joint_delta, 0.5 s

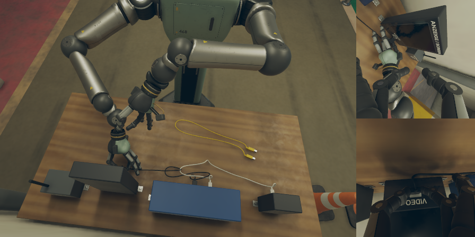R joints 64 55 -81 99 -31 -36 14, 702 -269 865, 73 8 -68, -8 100 3, 14, tips 0 -17 144, 23 78 145, 0 15 145, -23 77 145. L joints 101 5 -84 90 -59 -23 -54, 611 -213 1125, 56 -52 -64, 45 -46 77, 24, tips 0 22 145, 23 -102 129, 0 -20 147, -23 -101 131. Torso joints 711. Base. Camera 876 -22 1724, -47 -2 -88, -10 99 2

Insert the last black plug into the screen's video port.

R503488502482498506496486t500534480i500500500m500452462r500500500 L500500500499500500499501t500500500i500500500m500500500r500498498 B500500500
